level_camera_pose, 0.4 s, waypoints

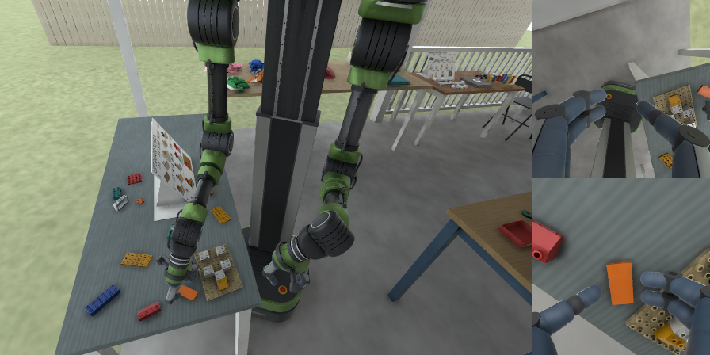R -207 855 409, 1 100 1, 36 -2 93, 41, tips 0 -30 129, 12 29 131, -12 29 131. L 103 658 344, 0 100 0, -100 0 6, 37, tips 0 28 145, 12 -27 147, -12 -27 147. Base. Camera 879, 5 65 76, 100 -8 0
R448714352501600501536498593041t500500500i500500500m500500500 L526664336500600500400500506037t500500500i500500500m500500500 B500500500

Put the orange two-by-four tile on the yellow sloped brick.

R448719352500600502537498593042 Lt500500501
